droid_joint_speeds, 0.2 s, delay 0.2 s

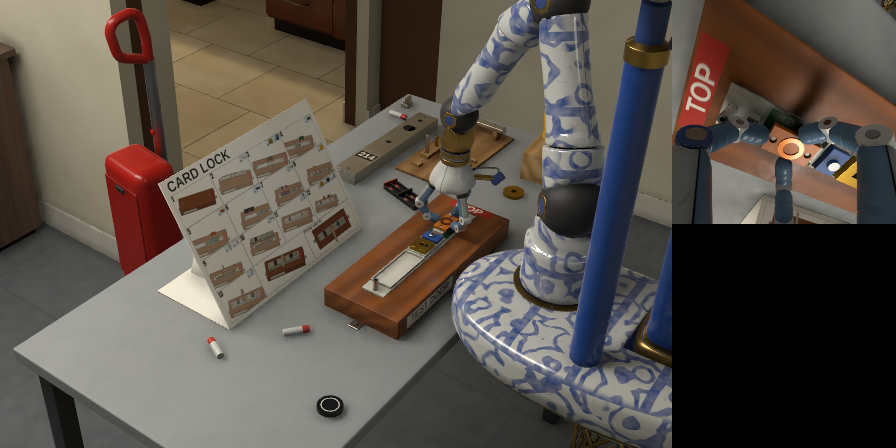R joints 48 21 29 136 -21 27 -92, 355 -116 59, 1 1 -100, 0 100 1, 33, tips 0 -25 132, 21 12 132, -21 12 132. Torso joints 580. Base. Camera -417 1313 1151, 49 -66 -56, -80 -60 0

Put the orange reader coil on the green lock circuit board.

[-0.01, 0.01, 0.00, 0.00, -0.01, 0.00, 0.01, 0.76, 0.000, -0.013, 0.005, 0.030, 0.005, 0.010, -0.030, 0.005, 0.010, 0.000, 0.000, 0.000, 0.00]
